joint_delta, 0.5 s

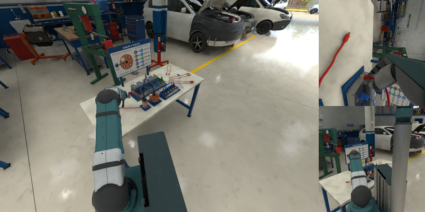R joints 91 60 72 -8 -61, 29 -777 931, -53 -49 -69, 69 -72 -1, 3, tips 16 33 124, 16 58 126, 7 45 62. Torso joints 673. Base. Head -103 45. Camera -78 93 1628, -16 -69 -71, -98 22 0

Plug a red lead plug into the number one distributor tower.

R530510465521490497t500512496i502487495m500500500 B500500500
